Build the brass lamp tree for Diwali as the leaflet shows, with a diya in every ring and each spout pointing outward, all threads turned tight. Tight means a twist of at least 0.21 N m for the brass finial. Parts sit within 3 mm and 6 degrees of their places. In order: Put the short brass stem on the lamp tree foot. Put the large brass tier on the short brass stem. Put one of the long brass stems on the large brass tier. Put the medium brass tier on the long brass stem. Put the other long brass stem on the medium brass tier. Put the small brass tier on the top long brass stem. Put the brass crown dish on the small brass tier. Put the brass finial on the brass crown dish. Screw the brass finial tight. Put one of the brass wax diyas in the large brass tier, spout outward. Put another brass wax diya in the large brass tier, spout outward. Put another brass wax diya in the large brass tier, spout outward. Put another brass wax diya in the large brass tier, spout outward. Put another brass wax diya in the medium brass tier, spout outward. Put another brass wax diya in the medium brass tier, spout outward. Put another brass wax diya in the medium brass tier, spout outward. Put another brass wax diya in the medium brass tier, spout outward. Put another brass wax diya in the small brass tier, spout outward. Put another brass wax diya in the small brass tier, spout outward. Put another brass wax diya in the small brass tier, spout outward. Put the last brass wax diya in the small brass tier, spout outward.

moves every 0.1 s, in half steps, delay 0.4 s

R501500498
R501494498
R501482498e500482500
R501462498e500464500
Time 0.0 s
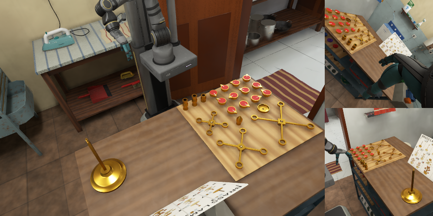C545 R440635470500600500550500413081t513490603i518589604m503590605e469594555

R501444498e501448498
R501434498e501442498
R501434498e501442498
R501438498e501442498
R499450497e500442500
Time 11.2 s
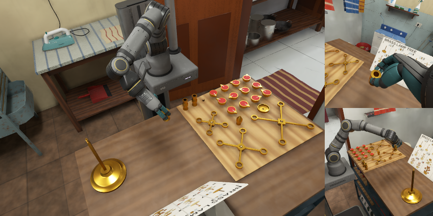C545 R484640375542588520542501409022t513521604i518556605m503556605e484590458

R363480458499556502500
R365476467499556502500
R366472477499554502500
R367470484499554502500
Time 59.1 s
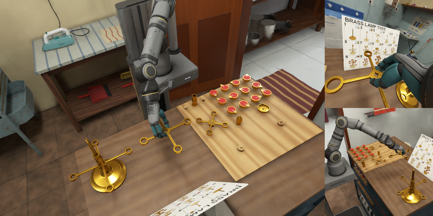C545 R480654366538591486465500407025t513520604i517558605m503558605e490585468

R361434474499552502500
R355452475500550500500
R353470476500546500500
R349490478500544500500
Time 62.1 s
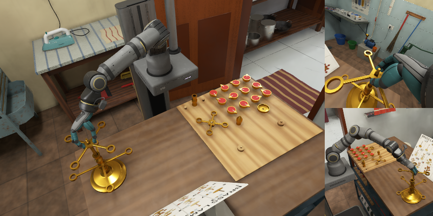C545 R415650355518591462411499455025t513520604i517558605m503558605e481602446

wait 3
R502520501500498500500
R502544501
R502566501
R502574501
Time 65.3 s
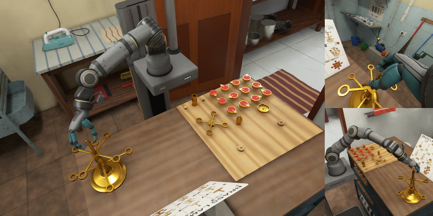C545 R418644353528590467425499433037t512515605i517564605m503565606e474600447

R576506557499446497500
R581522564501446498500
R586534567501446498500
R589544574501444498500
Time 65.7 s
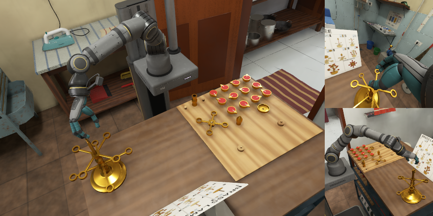C545 R425635357536590476447499415037t512515605i517564605m504565606e470595452

R593552576501444498500
R595556580502444497500
R597558581502446497500
R599560582502446497500e513482530
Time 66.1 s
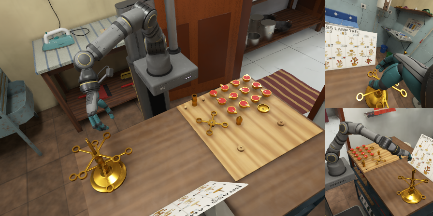C545 R437638367542590487473499404037t512515605i517564605m504565606e470589459

R599560582501446498500
R599562582501446498500
R598562583503446499500
R598562583503446499500
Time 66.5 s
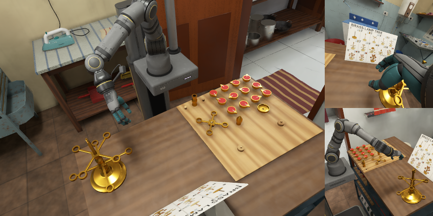C545 R450645378545589498499499400037t512515605i517564605m504565606e471584466

R598560583503444499500
R598558583504444498500
R597556585504444498500
R596554587504446498500
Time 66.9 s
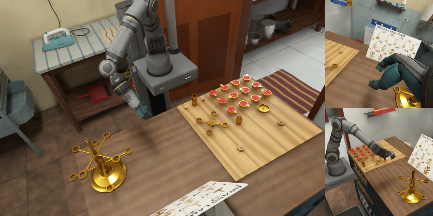C545 R465655391544589511527499404037t512515605i517564605m504565606e473582470

R597552588501446498500
R596552589501446498500
R597550592501446498500
R596546594503446499500
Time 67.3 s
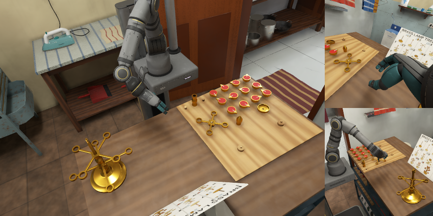C545 R480664405539589525554500416037t512515605i517564605m504565606e475581472

R597542597503446499500
R594540597503446499500
R591542595503448499500
R574546581503456499500
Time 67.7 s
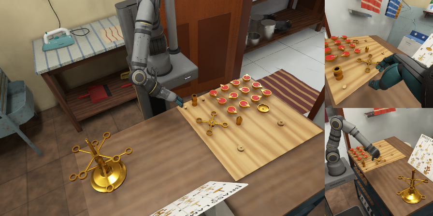C545 R497673421530588536578499437037t512515605i517564605m504565606e477581473

R557548562502468501500
R534536538500480500500
hold
hold
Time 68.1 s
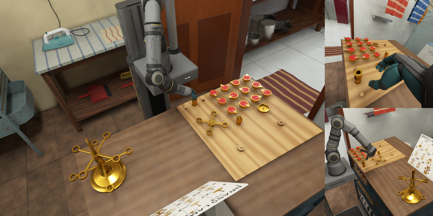C545 R511679436519588544592500461037t512515605i517564605m504565606e480581474

hold
hold
hold
hold
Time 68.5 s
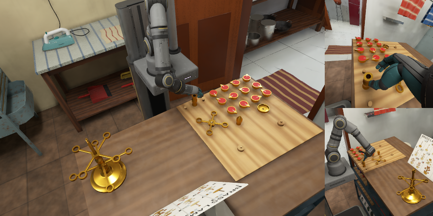C545 R516685442513588546596500472037t512515605i517564605m504565606e483582471

hold
R499500497
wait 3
R501516514
R505532528t501503500i500497500m500496500
R505544531t501505500i500495500m500494500
R505546524t500505500i500495500m500494500e518518476
R502534513t500505500i500494500m500494500
Rt500504500i500494500m500494500
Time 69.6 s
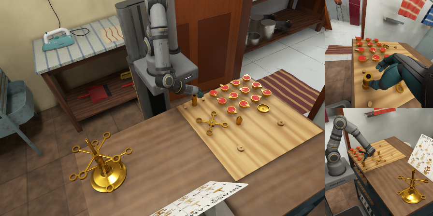C545 R516685442513588546596500473037t512515605i517564605m504565606e484582471

Rt500504500i501500500m500494500
R500502500t500503499i500498499m500499499
Rt500507498i500496498m500498498
Rt501511497i499492498m500497498
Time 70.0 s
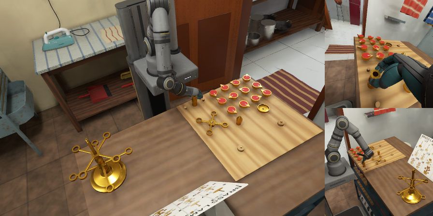C545 R517692446513587547596500472026t513520605i517558606m504558606e486584468

Rt500509498i500494499
hold
hold
hold
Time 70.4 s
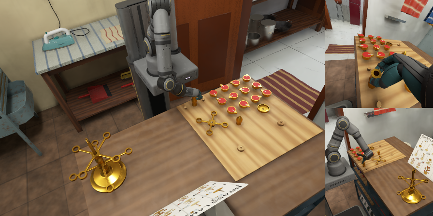C545 R517693447513588546596500473023t513521604i518557605m504556606e486585467

Rt501509498
R498496499m500496499
R498490499t501510498i499494498
R500478500
R498466496500502500500
R487454479500510500500
R471446454500520500500
R452444422500532500500
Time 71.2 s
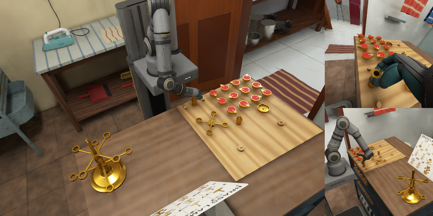C545 R517692447513588546596500472022t513521604i518556605m503556605e486585467

R437442397500542500500
R426444384500548500500
R420442378500552500500
R413440382500554500500
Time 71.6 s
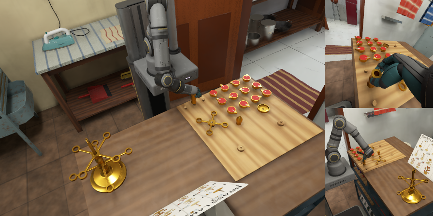C545 R515686443516588545594500467022t513521604i517556605m503556605e484582472

R410438387499554502500
R409434393499554502500
R406432398499556502500
R403430403497556501500
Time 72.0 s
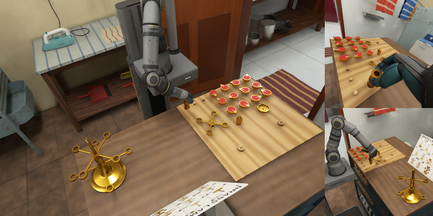C545 R505677426527588540583500445022t513521604i517556605m503556605e480581473

R401428407497556501500
R399426410497554501500
R400424413499554502500
R399422415499554502500
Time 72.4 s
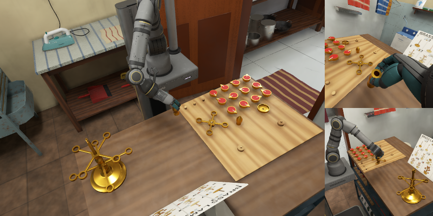C545 R491667409536588531564501423022t513521604i517556605m503556605e477581472

R398422416499554502500
R397422418499554502500
R396422420499554502500e497512473
R396424420499556502500e498516467
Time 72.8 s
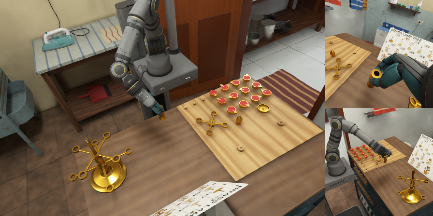C545 R476656395543588518539500408022t513521604i517556605m503556605e474581472

R396426420499556502500
R395428422499556502500
R394430423499554502500
R390434426499554502500
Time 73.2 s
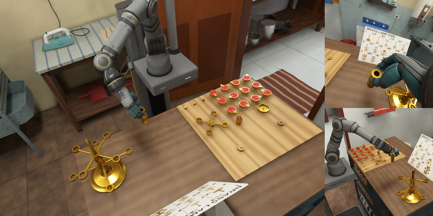C545 R460644382546589506511501401022t513521604i517556605m503556605e473583469

R388440427499554502500
R382452433499554502500
R381466439499552502500t500510498
R392488452499544502500
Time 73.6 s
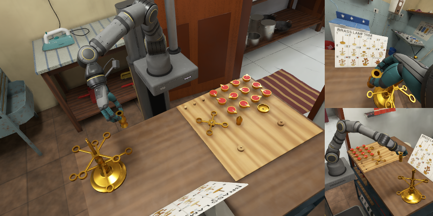C545 R443633369545589492482501402022t513521604i517556605m503556605e472586463

R412506464499536502500
R444514477
hold
hold
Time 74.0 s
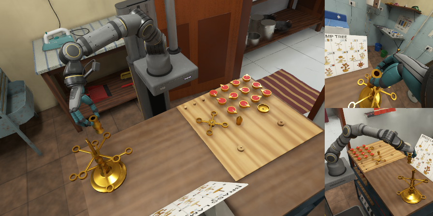C545 R427626360541589482458501409022t513521604i517556605m503556605e466594454

R498500499498502499500
hold
hold
R501498498502500504500
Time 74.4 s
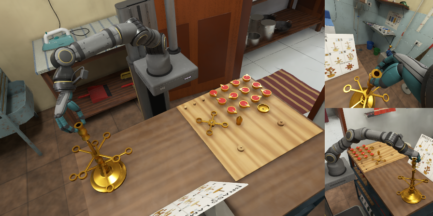C545 R416627355537590476445500417022t512521605i517556605m503556605e460600449

R499500497506500506500
R498510499
R500522500505500503500
R500532500
